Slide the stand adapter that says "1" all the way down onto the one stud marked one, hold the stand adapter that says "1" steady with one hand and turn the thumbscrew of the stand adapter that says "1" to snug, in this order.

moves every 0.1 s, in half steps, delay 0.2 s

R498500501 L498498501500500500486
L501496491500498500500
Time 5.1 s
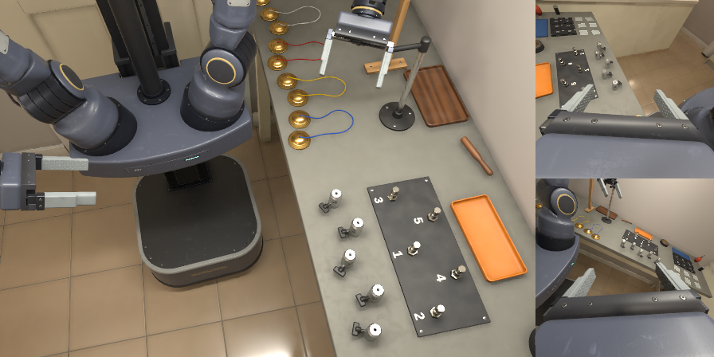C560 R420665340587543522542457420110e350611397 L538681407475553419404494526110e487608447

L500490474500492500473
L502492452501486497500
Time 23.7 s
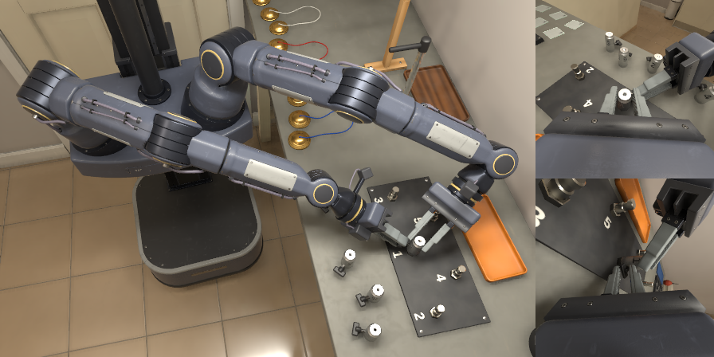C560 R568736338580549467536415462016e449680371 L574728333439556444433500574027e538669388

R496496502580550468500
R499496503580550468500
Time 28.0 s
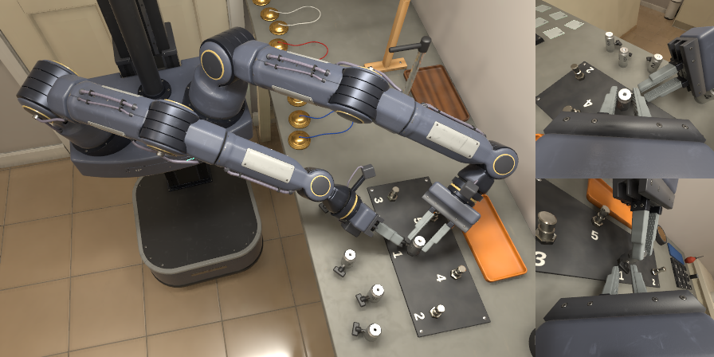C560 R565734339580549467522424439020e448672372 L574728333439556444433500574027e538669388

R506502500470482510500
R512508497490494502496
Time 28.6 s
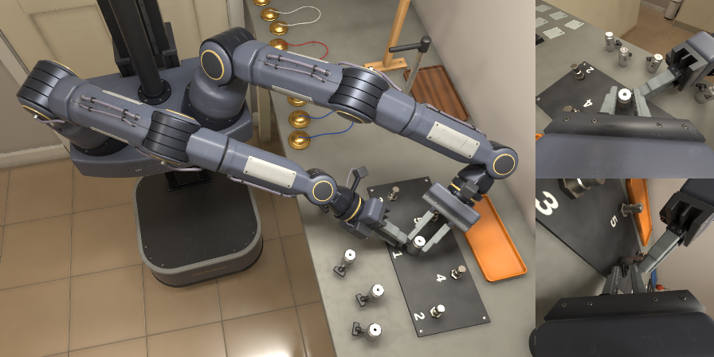C560 R568735338580549467546413482020e448679371 L574728333439556444433500574027e538669388

R497498503548528480500
R497498503569542472500
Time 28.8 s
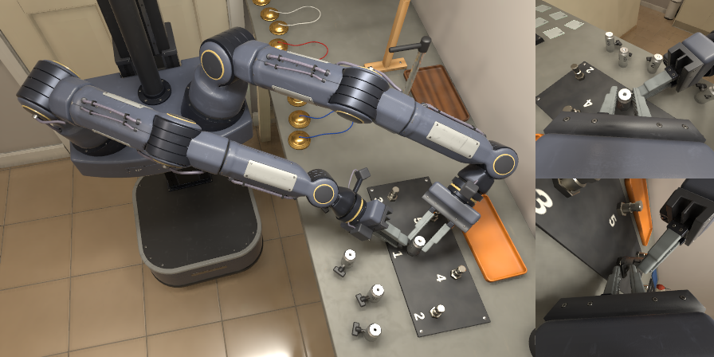C560 R569736337580549467545413478016e448680371 L574728333439556444433500574027e538669388

R499496503577548466500e505496513
R499496503581550465500
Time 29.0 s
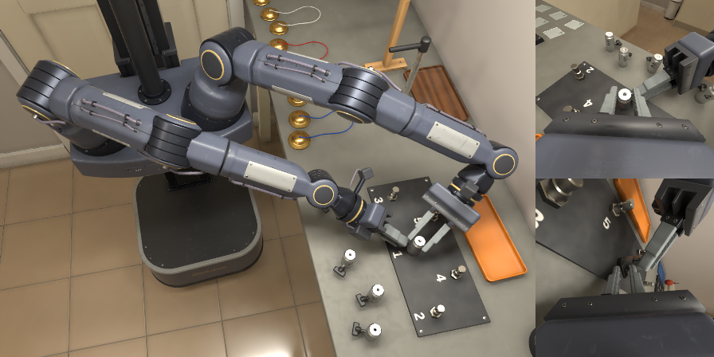C560 R568736337580550467536416460016e448681370 L574728333439556444433500574027e538669388

R496496502580550468500
R496498502581550467500
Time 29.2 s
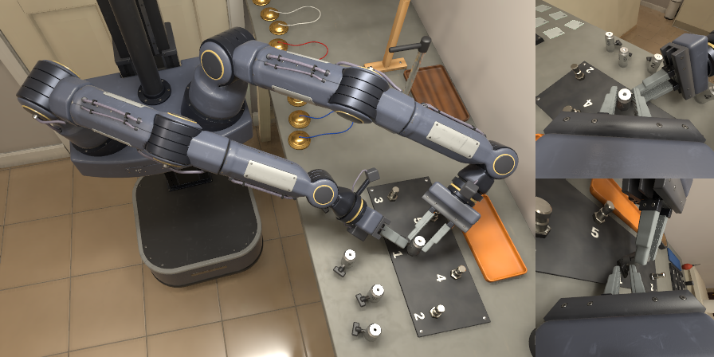C560 R569736338580549467516428432016e449680372 L574728333439556444433500574027e538669388

R496498502581550467500
R496498502580548468500
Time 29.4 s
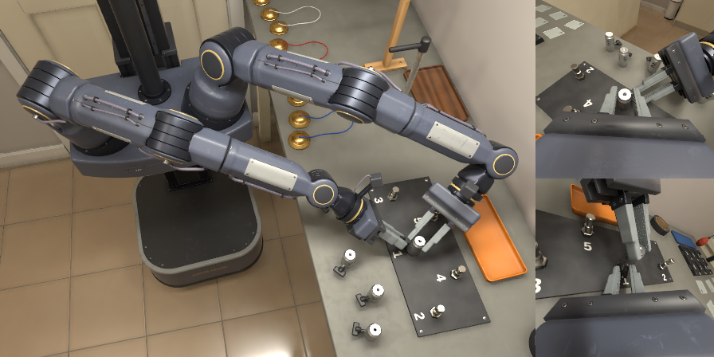C560 R569736338580549467494451413016e449679373 L574728333439556444433500574027e538669388

R496498502580550468500e507496517
R496498502580550468500
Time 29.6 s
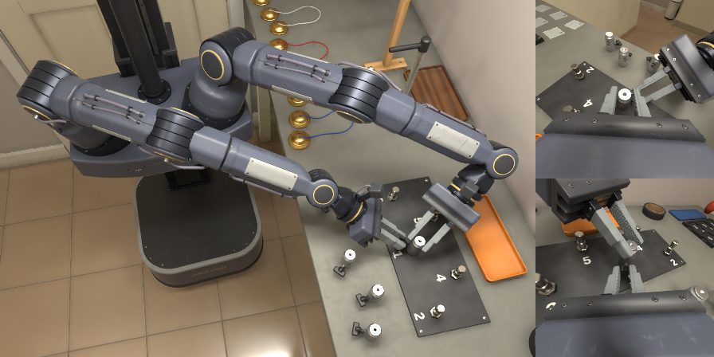C560 R569736338580549467473481406016e450679373 L574728333439556444433500574027e538669388

R496498502580548468500
R496498502580548468500
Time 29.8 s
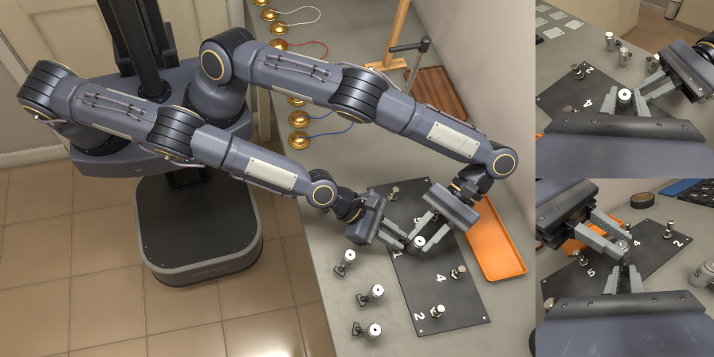C560 R569736338580549467455514412016e450678375 L574728333439556444433500574027e538669388

R496498502581550467500
R496498502580550468500
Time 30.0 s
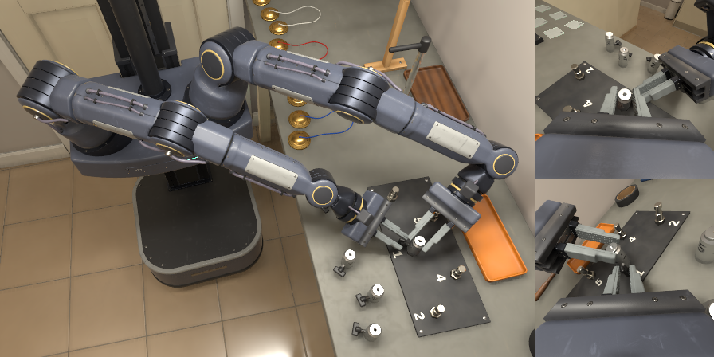C560 R569736338580549467444544430016e451678376 L574728333439556444433500574027e538669388

R497498503580550468500
R497498503578546468500
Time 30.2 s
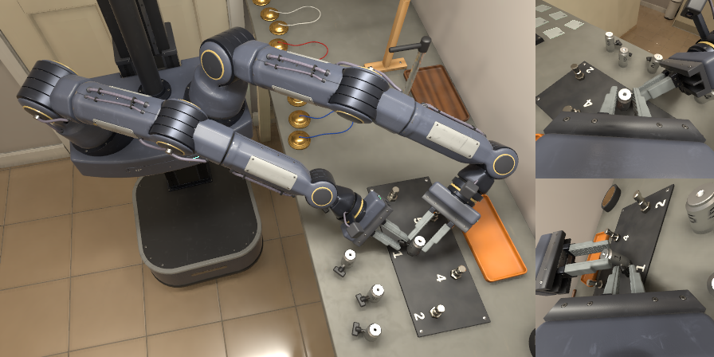C560 R569736337580549467441569458016e451678377 L574728333439556444433500574027e538669388

R497498503565540474500
R496498502548530480504
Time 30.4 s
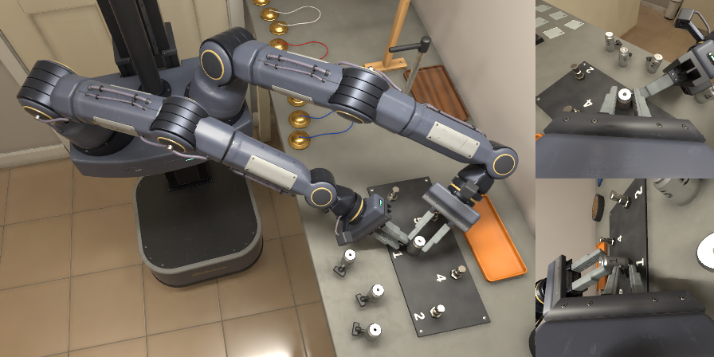C560 R569736337580549466445583492016e452677378 L574728333439556444433500574027e538669388

R494496502526516489500
R491494504507506497500
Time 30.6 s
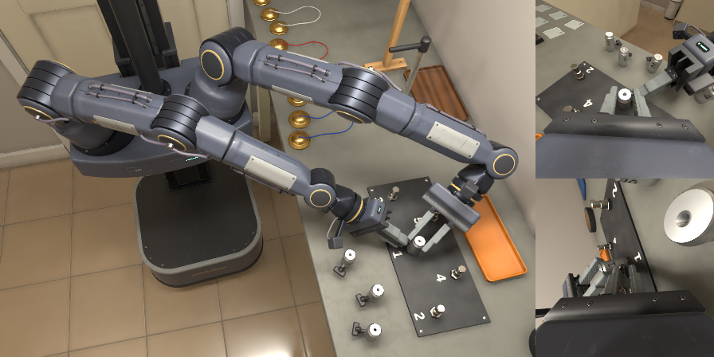C560 R569736338580549466455587521016e452677379 L574728333439556444433500574027e538669388

R484488509
R480488510
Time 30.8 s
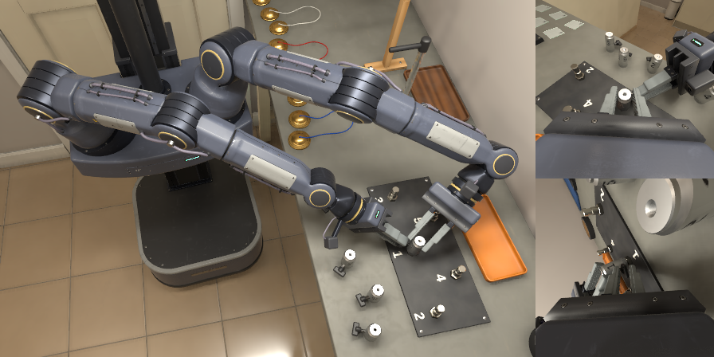C560 R568736338580549467461586534016e452676380 L574728333439556444433500574027e538669388

R483490505
hold
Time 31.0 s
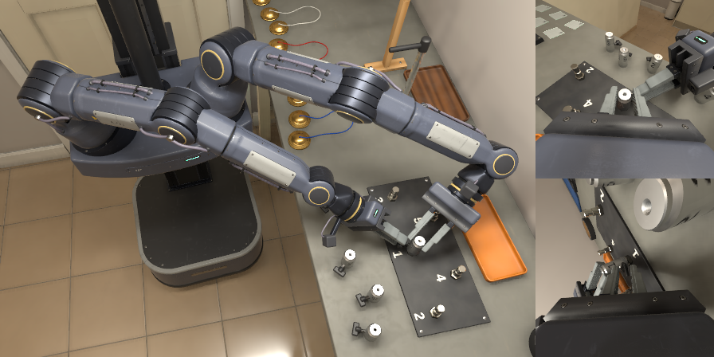C560 R567735338580549466462586535020e452673382 L574728333439556444433500574027e538669388

R496498502
hold
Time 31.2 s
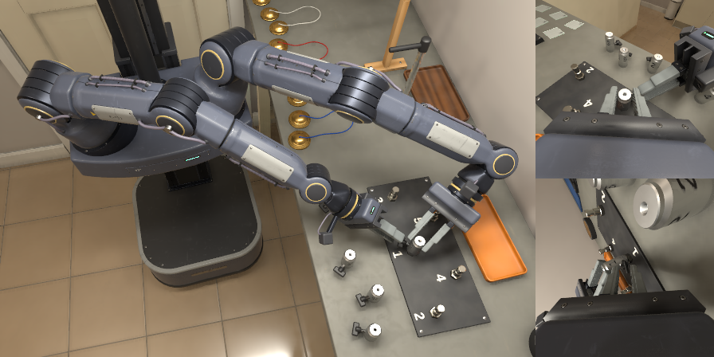C560 R565734339580549466462586535020e452670383 L574728333439556444433500574027e538669388

hold
hold
hold
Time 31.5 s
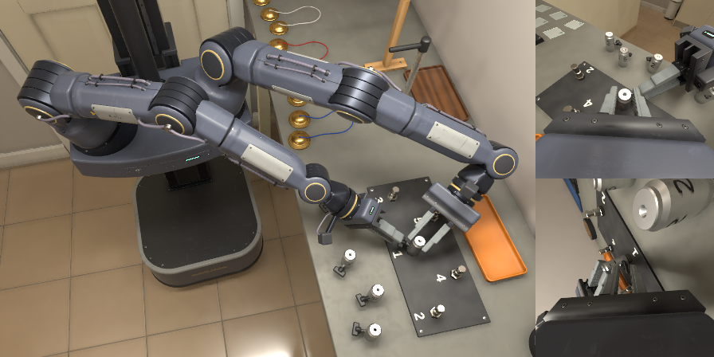C560 R565734339580549466462586535020e452670383 L574728333439556444433500574027e538669388

hold
R498498501481488508500
R498498501457474517500
R497498499435460526500
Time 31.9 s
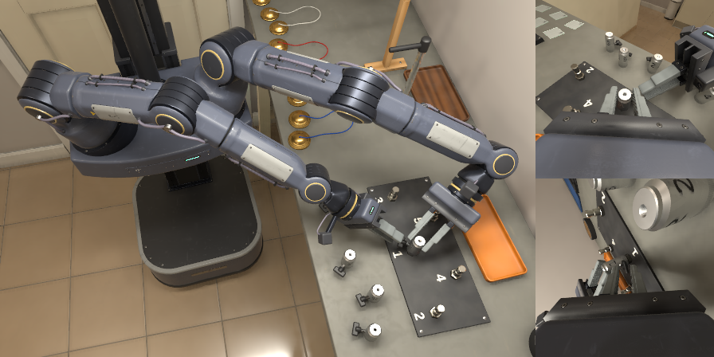C560 R565734339580550466461586533020e452670383 L574728333439556444433500574027e538669388

R496498502422452532500
R496498502414448533500
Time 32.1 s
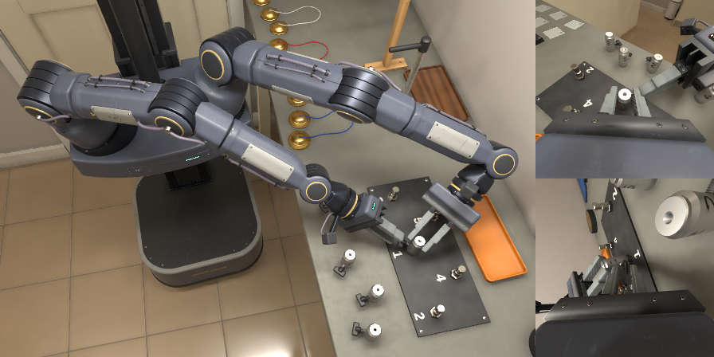C560 R566734339580550466451586510020e452670382 L574728333439556444433500574027e538669388

R497498503413446536500
R499500503413446536500
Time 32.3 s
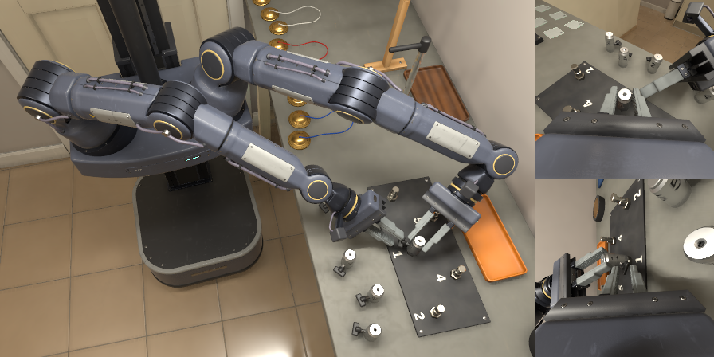C560 R565734339580549466442577474020e451670381 L574728333439556444433500574027e538669388

R497496499413446536500
R496500502415448535500
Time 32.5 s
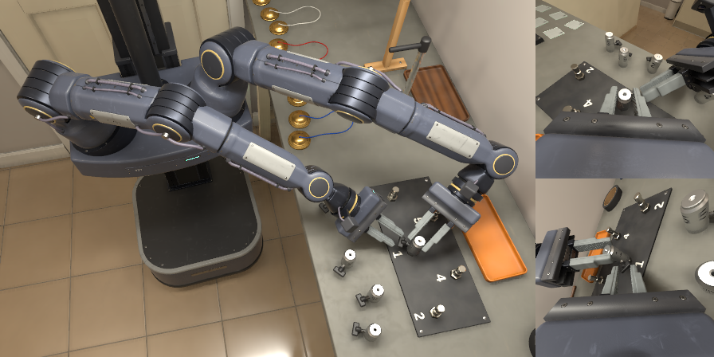C560 R566734339580549466441554440020e451670380 L574728333439556444433500574027e538669388

R496496500412446534500
R497498503415446535500
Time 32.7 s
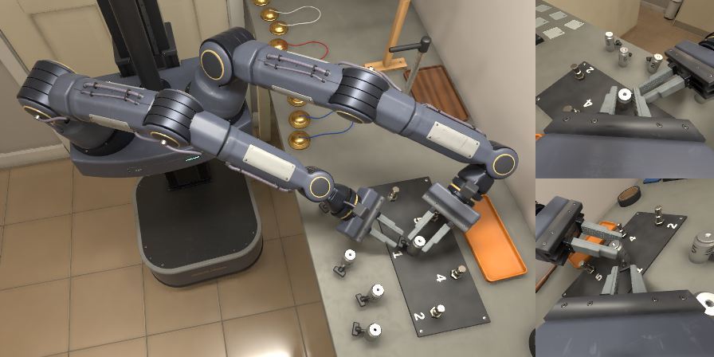C560 R566734339580549466451523416020e450671377 L574728333439556444433500574027e538669388

R497498503413446536500
R496500502413448536500
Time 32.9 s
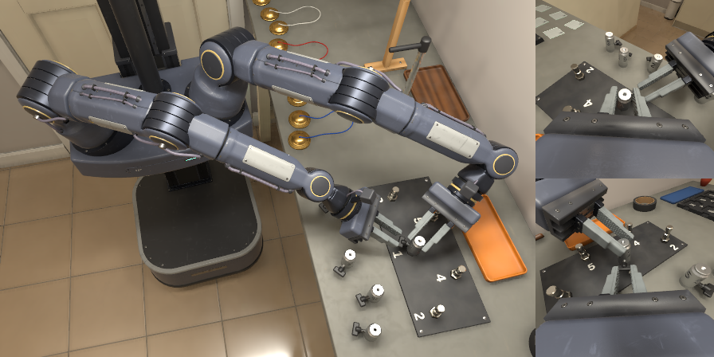C560 R566734339580549467469487406020e449671376 L574728333439556444433500574027e538669388

R497498503411446536500
R496498502413446536500
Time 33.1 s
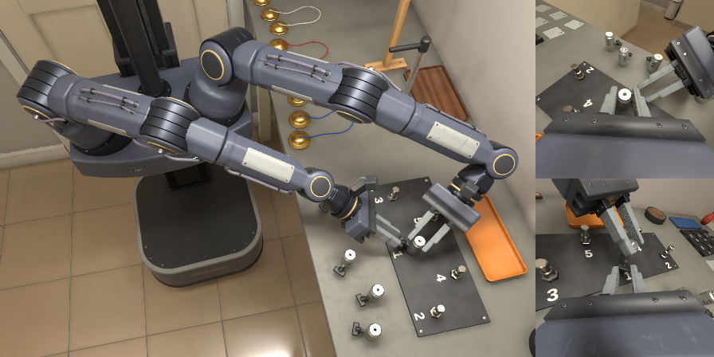C560 R566734339580549467491455411020e448672373 L574728333439556444433500574027e538669388

R496498500417448534500
R496500502431458528500
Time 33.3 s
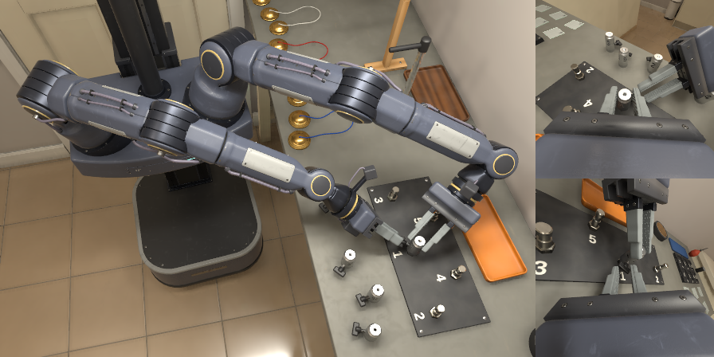C560 R566734339580549466516428432020e448673373 L574728333439556444433500574027e538669388

R499500503448468521500
R507502501470482510500
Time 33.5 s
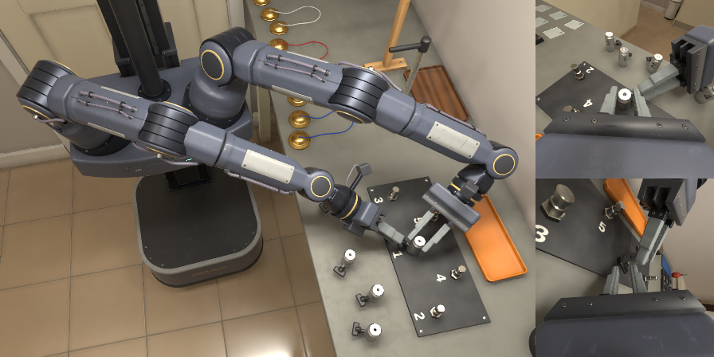C560 R566734339580550467536415460020e448673372 L574728333439556444433500574027e538669388

R513506495490494502496
R511508495
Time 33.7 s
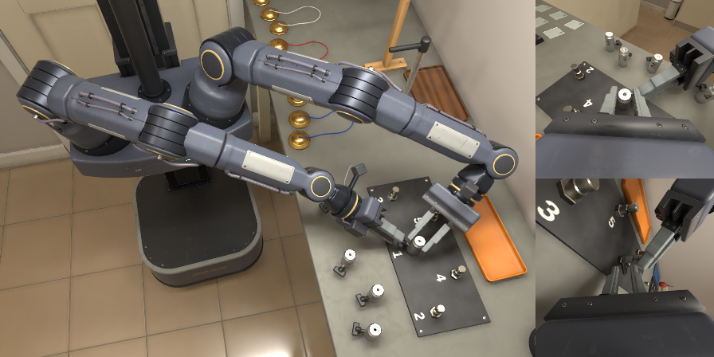C560 R566734339580550467545413479020e448674371 L574728333439556444433500574027e538669388

R506506493502502499500
R502502499509506496500
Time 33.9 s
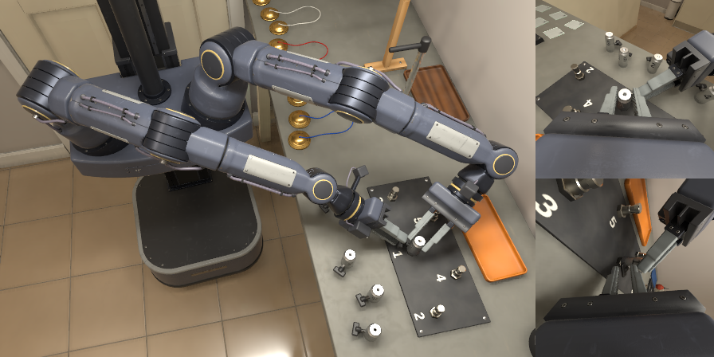C560 R568735338580549467545413481020e448677371 L574728333439556444433500574027e538669388

R498500501522512491500
R496498502544526482500
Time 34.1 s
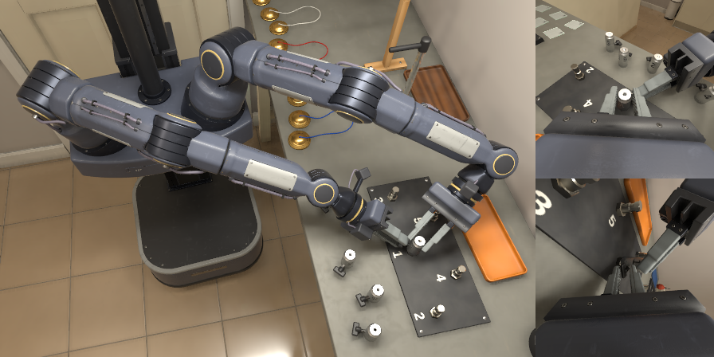C560 R569736337580549466545413479016e449680371 L574728333439556444433500574027e538669388

R496498502563540474500
R497496503574546470497
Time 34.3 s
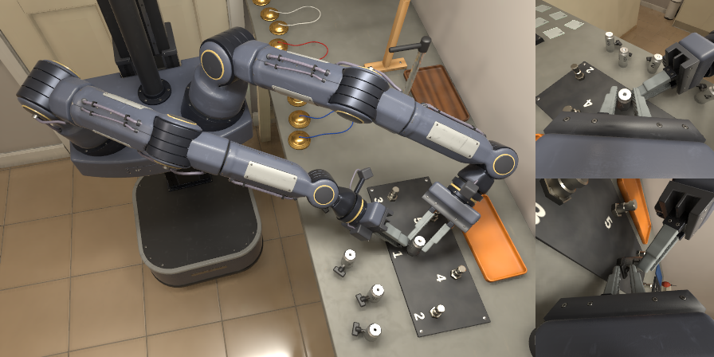C560 R569736337580549467539414467016e449681371 L574728333439556444433500574027e538669388

R497496503575546467500e504494509
R497498503573546468500
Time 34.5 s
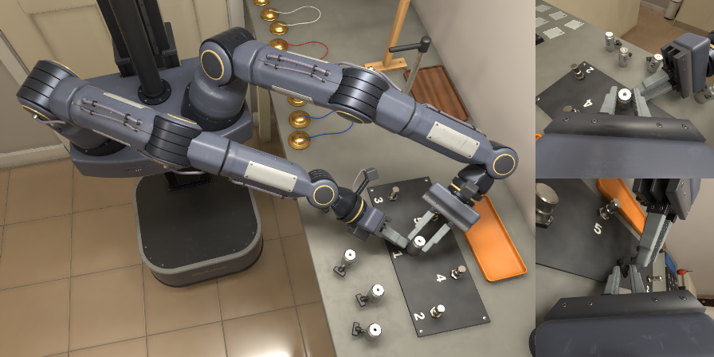C560 R569736337580550466523423440015e449681371 L574728333439556444433500574027e538669388

R498498501574546470500
R498498501576546469500
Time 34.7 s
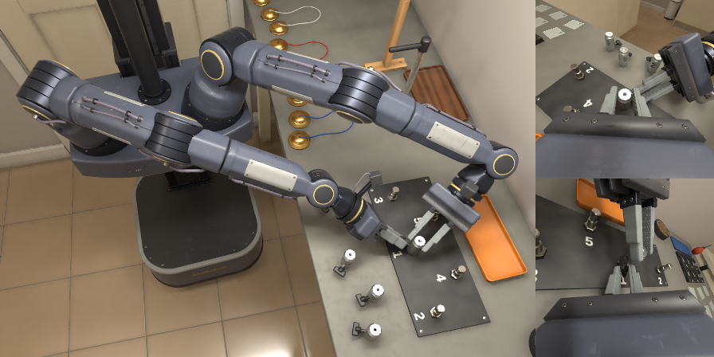C560 R569736337580549467502441419014e449680372 L574728333439556444433500574027e538669388

R496498502574544470500e505496511
R496498502561538475503
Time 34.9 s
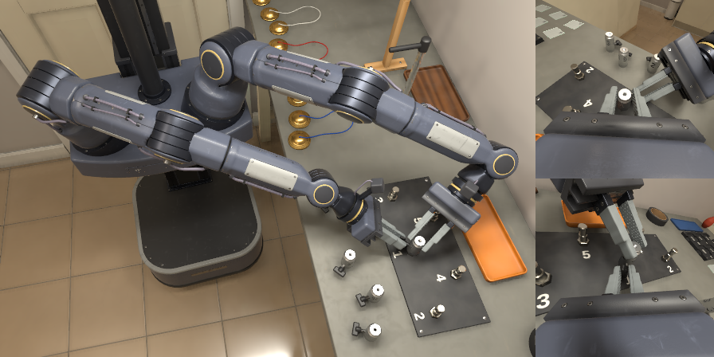C560 R569736338580549467481468407014e449680373 L574728333439556444433500574027e538669388

R496496502546530481495
R496498502531520487500
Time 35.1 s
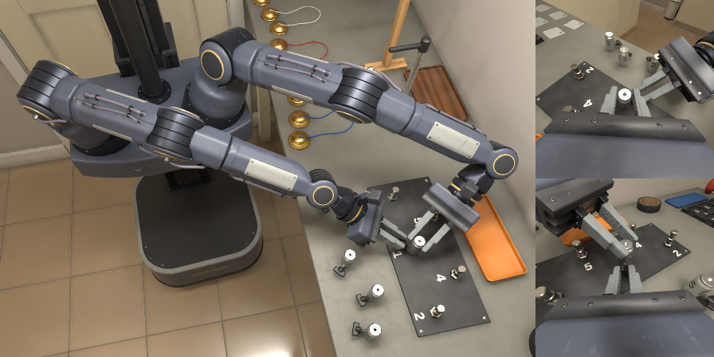C560 R569736338580549467464495407014e450679374 L574728333439556444433500574027e538669388

R496498502520512490500
R496500502517510493494
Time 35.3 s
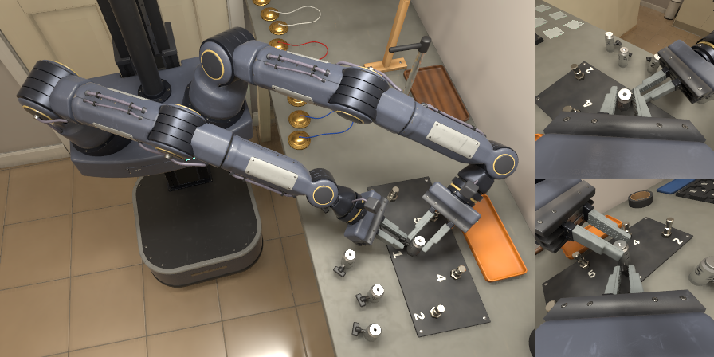C560 R569736338580549467455512411017e450679375 L574728333439556444433500574027e538669388

R496498502520514492496
R496500502533520486500
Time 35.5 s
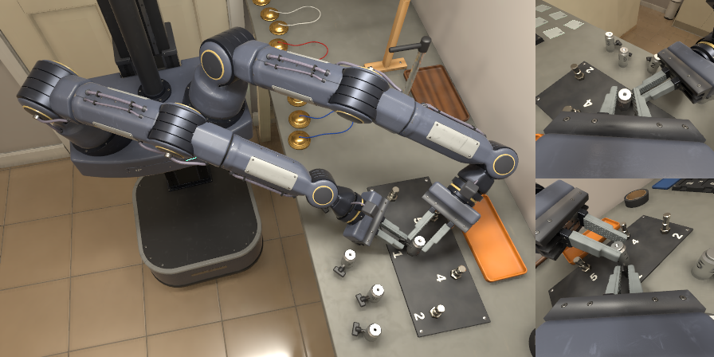C560 R569736338581549467453520414012e450678375 L574728333439556444433500574027e538669388

R496498502543526483500
R496498502548530480500
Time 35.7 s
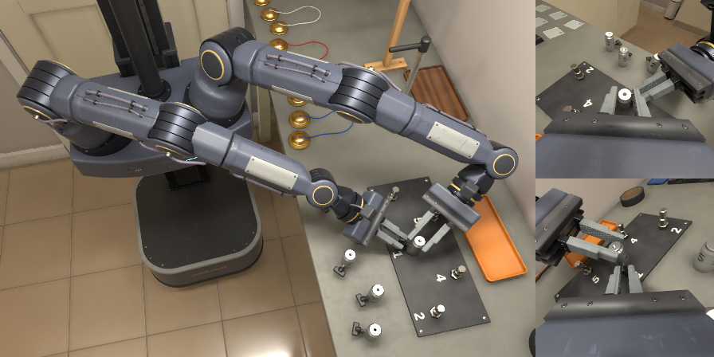C560 R569736338580549466448529420012e451678375 L574728333439556444433500574027e538669388

R496498502548532480500
R496500502548532480500
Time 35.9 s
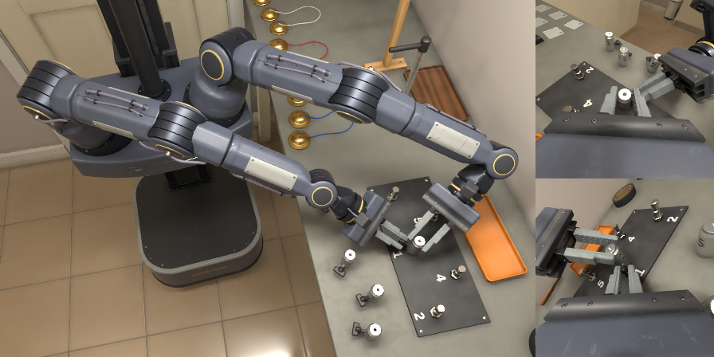C560 R569736338581549467444546432012e451678376 L574728333439556444433500574027e538669388

R498500501546528481510
R498500501531518487506
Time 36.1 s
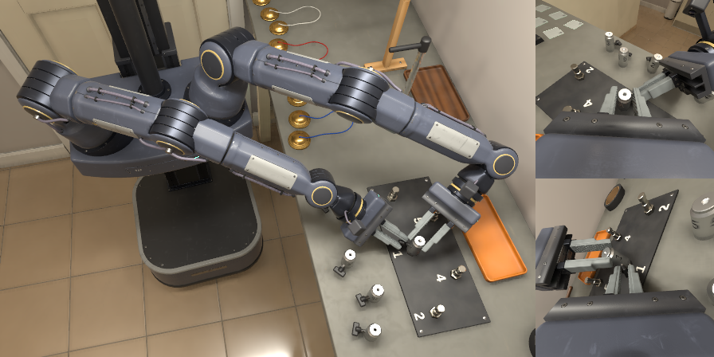C560 R569736337580549466441562448013e451678377 L574729333439557445433500574027e539669388

R498498501
hold
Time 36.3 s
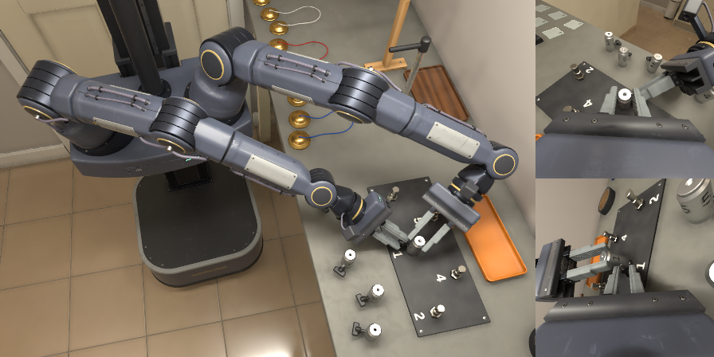C560 R569736338581549467441572463016e451677378 L574729333439557445433500574027e539669388

R497498503
R490494506
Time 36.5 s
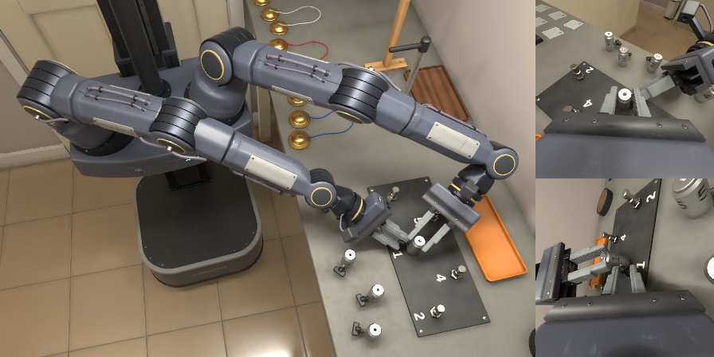C560 R569736337581549467441573466020e451677377 L574729333439557445433500574027e539669388

R483488507
R486490503
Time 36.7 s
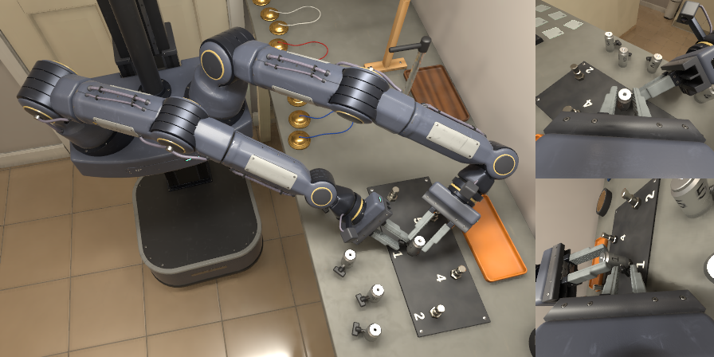C560 R568736338580549467441574467020e451677378 L574729333439557445433500574027e538669388

R493496503 L498506501
hold
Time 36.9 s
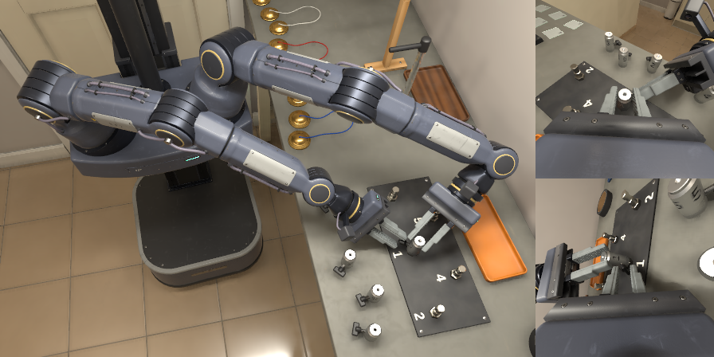C560 R567735338581549466441574467020e451674379 L574729333439557445433500574027e538669388

hold
R490494506
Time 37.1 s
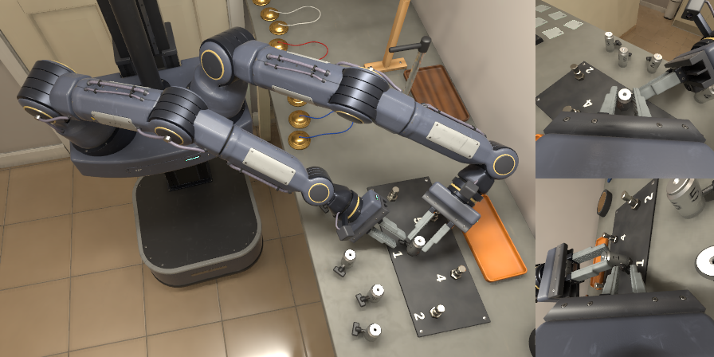C560 R567735338581549466441574467020e451673380 L574729333439557445433500574027e539669388

R482490509
R483488507
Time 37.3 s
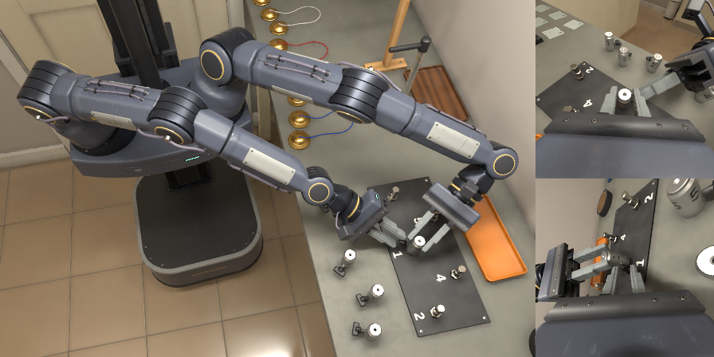C560 R566735338580549466441574467020e451673380 L574729333439556445433500574027e539669388

hold
hold
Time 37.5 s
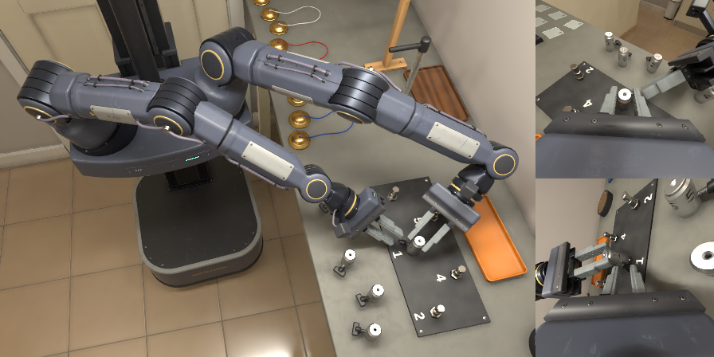C560 R565733339581549467441574467020e451669382 L574729333439556445433500574027e539669388

hold
hold
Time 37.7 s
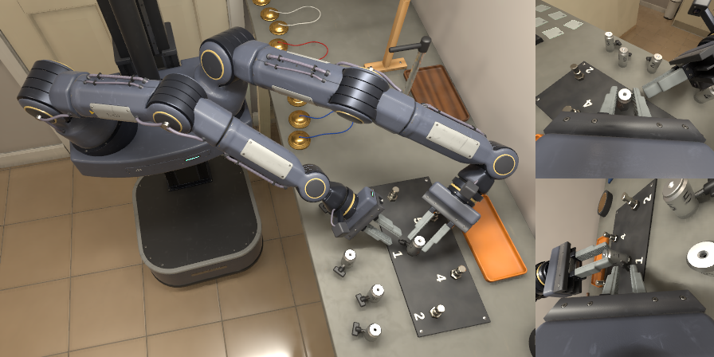C560 R564733339581549466441574467020e451668383 L574729333439556445433500574027e539669388

R490488506
R480476510498500501500
R475464512490492506500
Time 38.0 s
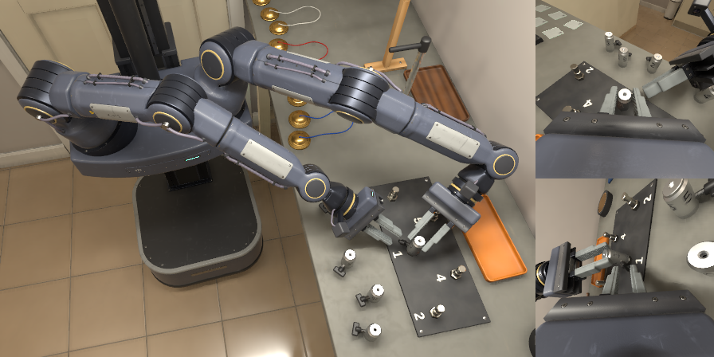C560 R564733339580549466441574467020e451668383 L574729333439556445433500574027e539669388

R470462512479486513500
R470458510474484515500 L498502501
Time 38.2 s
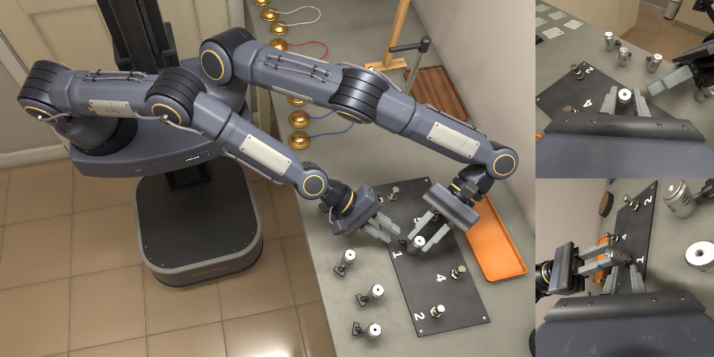C560 R563731340580549466441574467020e451664386 L574729333439556445433500574027e539669388

R473458513471482514500 L498498501
R474456511470482510500 L498494501
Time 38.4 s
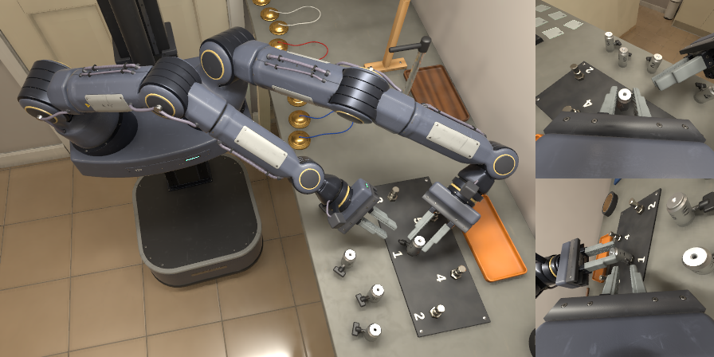C560 R560726341580550467440568458020e449658386 L574729333439556445433500574027e539669388

R478458509473482507500 L498490501
R486474508484490504500
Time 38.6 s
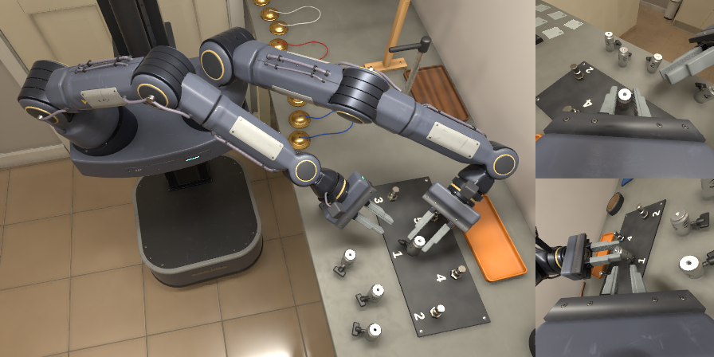C560 R557722342579551467440560447020e447653387 L574729333439557445433500574027e538669388

R493490503494498500500
hold
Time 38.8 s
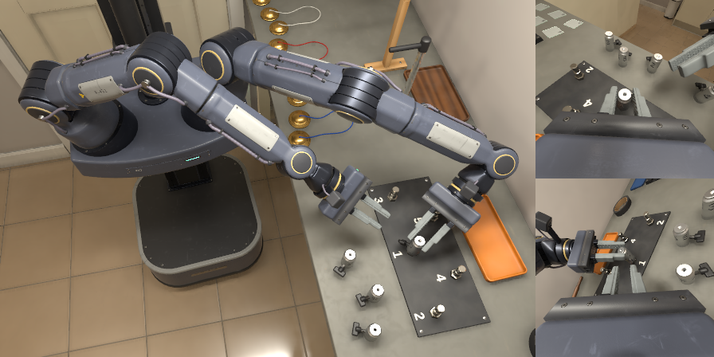C560 R555718343580550467442552437020e446649391 L574729333439557445433500574027e538668388

R497500503500500500500
hold
